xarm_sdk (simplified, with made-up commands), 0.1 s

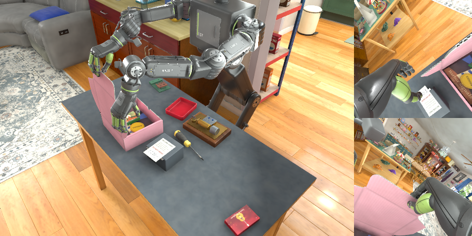R 667 -28 337, 39 -1 -92, 92 -1 39, 0, tips 15 36 124, 20 50 125, 4 51 124, -14 50 123, -28 54 109. L 672 203 244, -32 0 -95, -95 2 32, 60, tips 15 -10 124, 21 -86 126, 4 -84 125, -12 -85 122, -27 -82 110. Base. Camera 989 917 898, -46 -61 -65, -79 61 -1
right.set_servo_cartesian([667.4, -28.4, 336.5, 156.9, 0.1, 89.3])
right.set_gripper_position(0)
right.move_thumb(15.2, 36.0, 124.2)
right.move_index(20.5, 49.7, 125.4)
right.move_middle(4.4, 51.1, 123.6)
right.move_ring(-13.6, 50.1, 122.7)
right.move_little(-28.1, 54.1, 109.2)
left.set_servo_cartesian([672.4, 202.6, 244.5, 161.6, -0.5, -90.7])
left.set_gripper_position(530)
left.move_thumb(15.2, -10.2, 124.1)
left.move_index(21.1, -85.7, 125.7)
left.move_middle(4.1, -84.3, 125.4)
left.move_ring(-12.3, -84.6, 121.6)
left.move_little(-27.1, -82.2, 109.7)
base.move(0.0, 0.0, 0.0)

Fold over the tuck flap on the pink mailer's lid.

right.set_servo_cartesian([653.5, -29.1, 332.4, 149.4, -0.1, 89.3])
right.move_thumb(17.2, 54.7, 117.3)
right.move_index(19.9, 41.5, 122.3)
right.move_middle(4.4, 50.3, 123.2)
right.move_ring(-12.5, 45.3, 120.8)
right.move_little(-27.3, 53.0, 108.7)
left.set_servo_cartesian([673.0, 204.3, 246.1, 161.6, -0.5, -90.7])
left.set_gripper_position(422)
left.move_thumb(15.2, -14.2, 124.1)
left.move_index(21.1, -75.7, 125.7)
left.move_middle(4.1, -79.3, 125.4)
left.move_ring(-12.3, -79.6, 121.6)
left.move_little(-27.2, -78.6, 109.7)
base.move(0.0, 0.1, 0.0)
